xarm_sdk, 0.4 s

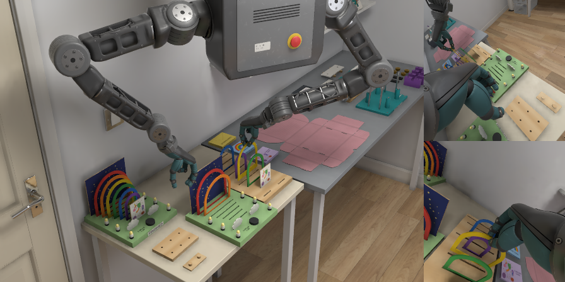R 213 -57 176, 12 7 -99, 86 48 14, 0, tips 15 41 124, 24 53 125, 6 54 125, -10 40 61. L -3 285 222, -13 21 -97, -20 95 24, 40, tips 15 -19 124, 24 -74 125, 6 -74 125, -10 -40 66. Base. Camera -1431 738 1244, 80 -32 -50, -38 -92 -3
right.set_servo_cartesian([212.5, -57.1, 175.7, 171.7, -0.3, 119.3])
right.set_gripper_position(0)
right.move_thumb(15.4, 40.8, 123.8)
right.move_index(24.5, 53.3, 125.0)
right.move_middle(6.0, 53.7, 124.9)
right.move_ring(-9.8, 40.3, 60.9)
left.set_servo_cartesian([-3.4, 285.4, 222.0, 166.3, -4.5, -166.8])
left.set_gripper_position(353)
left.move_thumb(15.4, -19.2, 124.1)
left.move_index(23.8, -73.8, 124.9)
left.move_middle(5.9, -74.3, 125.1)
left.move_ring(-10.1, -40.3, 66.1)
base.move(0.0, 0.0, 0.0)

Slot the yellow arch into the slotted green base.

right.set_servo_cartesian([212.8, -57.1, 254.0, 171.7, -0.3, 119.3])
right.move_thumb(17.4, 60.4, 115.3)
right.move_index(21.8, 44.2, 121.2)
right.move_middle(5.3, 45.4, 120.6)
right.move_ring(-9.8, 41.3, 56.5)
left.set_servo_cartesian([-3.4, 285.3, 221.7, 166.3, -4.5, -166.8])
left.move_thumb(15.3, -18.8, 124.0)
left.move_index(24.3, -74.3, 124.9)
left.move_middle(5.9, -74.9, 125.2)
left.move_ring(-10.1, -40.3, 66.2)
